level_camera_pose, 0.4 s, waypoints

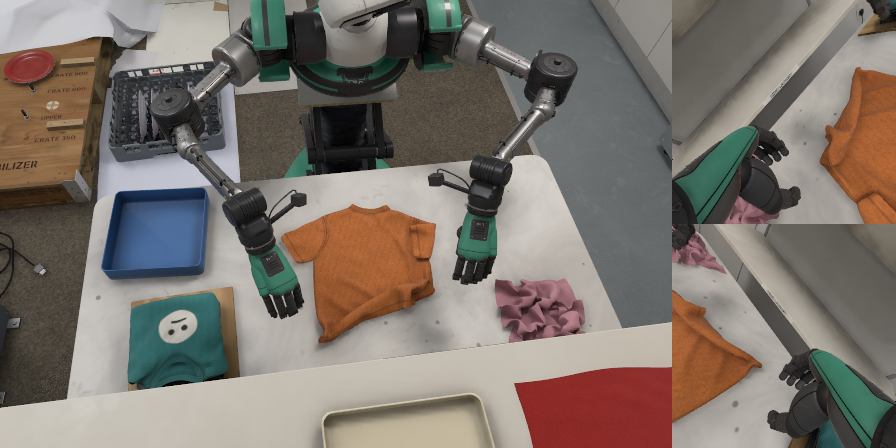R -85 963 435, 0 100 -1, 52 -1 -86, 45, tips 15 17 125, 21 77 126, 4 77 125, -13 78 122, -28 80 110. L 283 971 513, 0 100 0, 16 0 99, 46, tips 15 -16 125, 21 -77 125, 4 -77 125, -13 -78 122, -28 -79 110. Base. Camera 1093, 1 85 53, 100 -2 0
R479741359500600499552499414045t500500500i500500500m500500500r500500500l500500500 L571743378500600500516500599046t500500500i500500500m500500500r500500500l500500500 B500500500

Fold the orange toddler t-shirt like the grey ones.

R479741358500600499552499414046m500499500 B534494494
